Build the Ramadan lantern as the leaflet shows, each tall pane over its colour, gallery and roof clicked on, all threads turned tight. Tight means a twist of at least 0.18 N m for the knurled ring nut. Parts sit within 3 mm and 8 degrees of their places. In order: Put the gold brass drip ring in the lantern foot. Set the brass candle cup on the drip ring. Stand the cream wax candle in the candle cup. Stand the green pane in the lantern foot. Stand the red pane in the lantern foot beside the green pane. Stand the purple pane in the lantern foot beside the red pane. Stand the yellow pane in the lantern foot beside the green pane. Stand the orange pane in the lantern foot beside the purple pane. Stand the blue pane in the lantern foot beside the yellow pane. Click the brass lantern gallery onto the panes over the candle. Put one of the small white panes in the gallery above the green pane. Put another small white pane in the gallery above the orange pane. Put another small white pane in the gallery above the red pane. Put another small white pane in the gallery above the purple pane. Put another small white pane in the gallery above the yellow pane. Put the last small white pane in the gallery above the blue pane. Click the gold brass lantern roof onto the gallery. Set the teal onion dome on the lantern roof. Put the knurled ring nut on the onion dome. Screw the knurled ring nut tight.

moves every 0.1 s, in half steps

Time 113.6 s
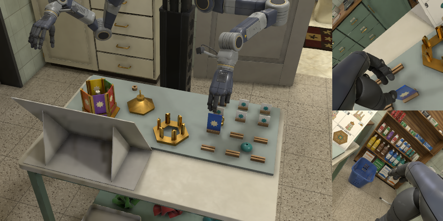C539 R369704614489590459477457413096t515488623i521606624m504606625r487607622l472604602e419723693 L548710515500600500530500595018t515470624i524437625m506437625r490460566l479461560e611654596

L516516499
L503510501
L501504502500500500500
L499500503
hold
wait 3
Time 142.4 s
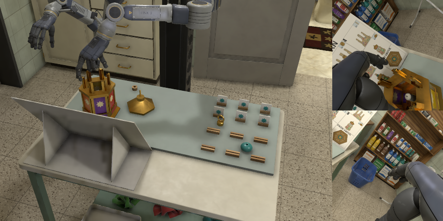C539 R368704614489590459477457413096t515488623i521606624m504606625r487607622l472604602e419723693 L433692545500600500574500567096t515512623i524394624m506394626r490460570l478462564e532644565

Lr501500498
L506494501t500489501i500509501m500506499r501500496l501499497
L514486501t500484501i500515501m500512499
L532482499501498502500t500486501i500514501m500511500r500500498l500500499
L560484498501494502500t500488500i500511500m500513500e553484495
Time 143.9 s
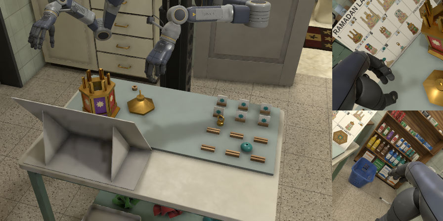C539 R368704614489590459477457413096t515488623i521606624m504606625r487607622l472604602e419723693 L495694539499600500557501582018t515470624i524437625m506436625r490460566l478461560e586646573

L609520494499490498500t500498499i500502499m500501499r500500499l501500500e582522557
L607522495499488498500t501491498i500504499m500504499r500500498l500500499e577518563
L607522495502488499500t499505501i501496501m500499501r500500501l500500501e570520567
L606524493502488499500e562518570
L606526493500488500500e559520576
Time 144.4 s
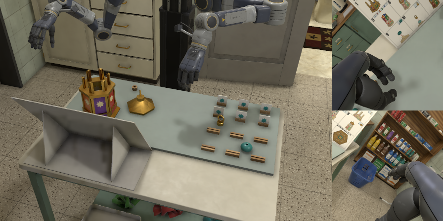C539 R369704614489590459477457413096t515488623i521606624m504606625r487607622l472604602e419723693 L524701537499600500548500588016t515468624i524437625m506437625r490460566l479461560e608652591

L606526496500490500500m500499501
L605526494500490500500
L606528493500488500500e533522573
L605530494500488500500e527522570
L603532495500488500500e522520566
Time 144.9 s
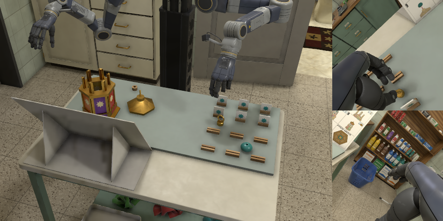C539 R369704614489590459477457413096t515488623i521606624m504606625r487607622l472604602e419723693 L553709534499600500538501592018t515470624i524437625m506437626r490460566l479461560e619659612

Re497500499 L602536494499490498500
L597536494499490498500
L585538497500490500500
L567540499500492500500e502518527
L546536498e501504513
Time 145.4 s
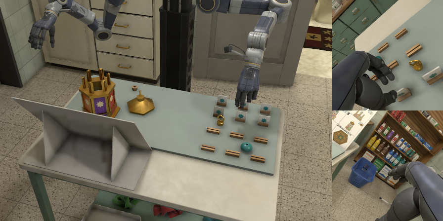C539 R369704614489590459477457413096t515488623i521606624m504606625r487607622l472604602e419723693 L576720532499600500530500595018t515470624i524437625m506437626r490460566l479461560e622665625

L521528499e499504503
L506518501e498512501
hold
L500500504500498500500
L499498503
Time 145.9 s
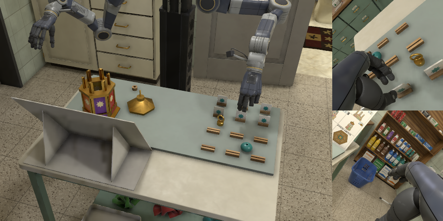C539 R369704614489590459477457413096t515488623i521606624m504606625r487607622l472604602e419723693 L577723532499600500530501596018t515470624i524437625m506437626r490460566l479461560e622666626

hold
L498502501
L498514501501500497500
L498526501
L498532501
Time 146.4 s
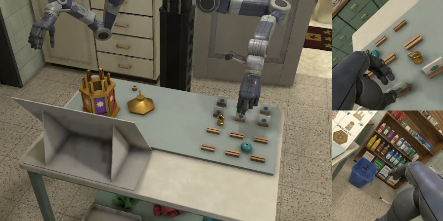C539 R369704614489590459477457413096t515488623i521606624m504606625r487607622l472604602e419723693 L577727532500600500530500596018t515470624i524437625m506437626r490460566l479461560e622668625

L499530503500498500500t500496501i500504500m500505500
L499522503
L501512502t500496500i500505500m500506500
L501506502t500494500i500505500m500506500
L499502503i500505500m500506500
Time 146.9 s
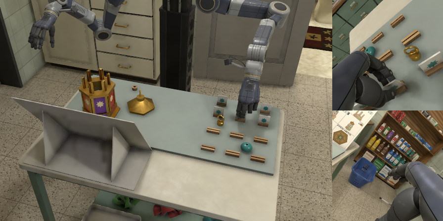C539 R369704614489590459477457413096t515488623i521606624m504606625r487607622l472604602e419723693 L577732532500600500529500596004t515463625i524443625m506445626r490460566l479461560e621671625

Lt500495500i500505500m500506500
Lt500494500i500505500
Lt501493498i499502499m500504498
Lt503473488i497511495m499513492r500500498l500500498
L501498502t507458473i495519489m498521485r500500497
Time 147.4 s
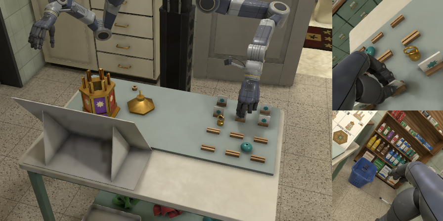C539 R369704614489590459477457413096t515488623i521606624m504606625r487607622l472604602e419723693 L577732532500600500529500596000t515459624i524447625m507447626r490460565l479461559e621671625

L501492502t508453466i494524486m497525482l501500497
L499482503t508455467r500500497e502482496
L499470503t508454468i495525487m497526483r500500497l501500498
L489456505500502500500l500500498
L468442506498504501500m497526482r500500497l500500498
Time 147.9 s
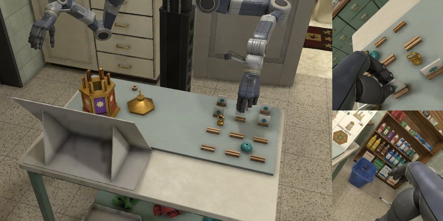C539 R369704614489590459477457413096t515488623i521606624m504606625r487607622l472604602e419723693 L575724532500600500530500595000t515458624i523447625m506448626r491460561l479460555e622667625

L444436509499506503500
L425438511499508503500r500500497l500499498e496464467
L411444512499508503500e494464459
L405450514500510504500e489472452
L403454515500510504500r499499499l500499498e486476447
